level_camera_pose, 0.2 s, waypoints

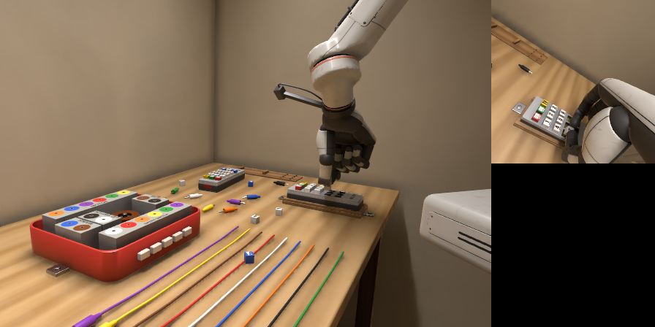R 203 223 810, -5 100 0, 54 2 84, 0, tips 24 50 156, 26 78 157, 9 64 89, -14 60 80, -31 60 73. Base. Camera 281, 1 21 98, 100 -3 0
R551556452495600500554502584000t500500500i500500500m500500500r500500500l500500500 B500500500

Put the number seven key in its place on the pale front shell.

R551556452495600499555503583000t502512494i502489494l501500500
